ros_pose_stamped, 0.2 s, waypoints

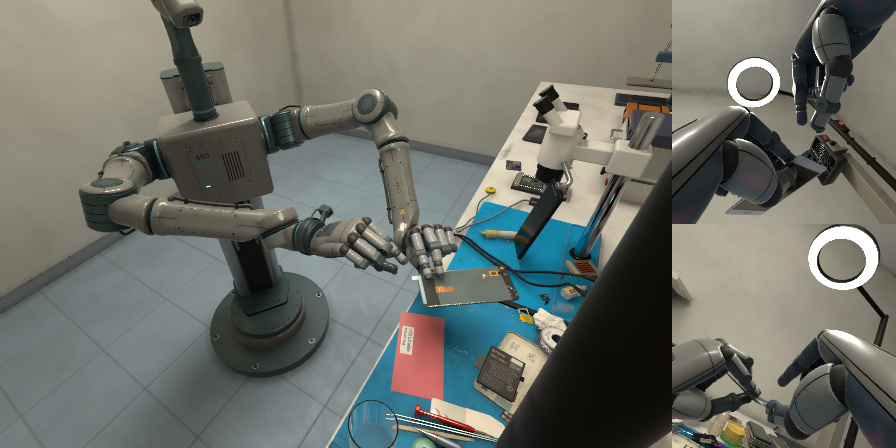R 696 218 190, 67 57 -48, 44 21 87, 5, tips 15 30 122, 15 65 123, 6 36 87, -9 31 78, -18 32 71. L 727 270 167, 96 -29 -1, 1 5 -100, 0, tips 15 -42 120, 23 -53 121, 5 -54 121, -8 -29 64, -17 -31 56. Camera 1022 18 582, -74 24 -63, 37 93 -7
right_pose: {position: {x: 0.6961, y: 0.2178, z: 0.1899}, orientation: {x: 0.407, y: 0.757, z: 0.476, w: 0.184}}
right_gripper: {position: 0.0052}
right_thumb: {thumb_x: 0.0153, thumb_y: 0.0303, thumb_z: 0.1219}
right_index: {index_x: 0.0153, index_y: 0.0649, index_z: 0.1226}
right_middle: {middle_x: 0.0061, middle_y: 0.0361, middle_z: 0.0873}
right_ring: {ring_x: -0.0086, ring_y: 0.0311, ring_z: 0.0782}
right_little: {little_x: -0.0184, little_y: 0.0317, little_z: 0.0706}
left_pose: {position: {x: 0.7274, y: 0.2695, z: 0.1674}, orientation: {x: -0.406, y: 0.583, z: -0.555, w: 0.433}}
left_gripper: {position: 0.0000}
left_thumb: {thumb_x: 0.0149, thumb_y: -0.0418, thumb_z: 0.1202}
left_index: {index_x: 0.0234, index_y: -0.0527, index_z: 0.1206}
left_middle: {middle_x: 0.0053, middle_y: -0.0538, middle_z: 0.1211}
left_ring: {ring_x: -0.0080, ring_y: -0.0287, ring_z: 0.0641}
left_little: {little_x: -0.0171, little_y: -0.0312, little_z: 0.0564}

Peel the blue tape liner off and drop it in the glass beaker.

right_pose: {position: {x: 0.7021, y: 0.2222, z: 0.1843}, orientation: {x: 0.398, y: 0.752, z: 0.487, w: 0.198}}
right_thumb: {thumb_x: 0.0152, thumb_y: 0.0304, thumb_z: 0.1219}
right_index: {index_x: 0.0150, index_y: 0.0651, index_z: 0.1228}
right_middle: {middle_x: 0.0061, middle_y: 0.0360, middle_z: 0.0873}
right_ring: {ring_x: -0.0088, ring_y: 0.0308, ring_z: 0.0773}
right_little: {little_x: -0.0173, little_y: 0.0321, little_z: 0.0702}
left_pose: {position: {x: 0.7274, y: 0.2695, z: 0.1674}, orientation: {x: -0.406, y: 0.583, z: -0.554, w: 0.433}}
left_thumb: {thumb_x: 0.0201, thumb_y: -0.0729, thumb_z: 0.1012}
left_index: {index_x: 0.0188, index_y: -0.0344, index_z: 0.1116}
left_middle: {middle_x: 0.0051, middle_y: -0.0397, middle_z: 0.1122}
left_ring: {ring_x: -0.0083, ring_y: -0.0288, ring_z: 0.0624}
left_little: {little_x: -0.0160, little_y: -0.0303, little_z: 0.0575}
